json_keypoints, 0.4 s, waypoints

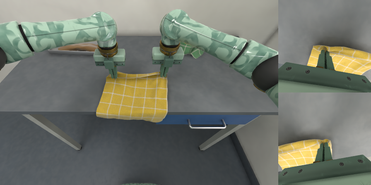R 567 -107 933, 2 0 -100, 0 -100 0, 2. L 562 109 929, 2 1 -100, 1 -100 0, 3. Base. Head 0 52. Camera 160 0 1321, 61 0 -79, 0 -100 0
{"right": {"points": [564.2, -107.6, 1053.3, 566.6, -96.1, 933.4, 566.7, -118.5, 933.3]}, "left": {"points": [559.4, 108.5, 1049.2, 562.4, 97.8, 929.2, 562.3, 120.5, 929.3]}, "base": [0.0, 0.0, 0.000], "head": [-0.002, 0.908]}

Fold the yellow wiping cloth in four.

{"right": {"points": [612.0, -107.6, 1051.2, 613.7, -94.2, 931.3, 613.8, -119.8, 931.1]}, "left": {"points": [608.2, 108.0, 1046.2, 610.0, 96.0, 926.1, 609.9, 121.2, 926.3]}, "base": [-0.1, 0.0, 0.000], "head": [-0.001, 0.908]}
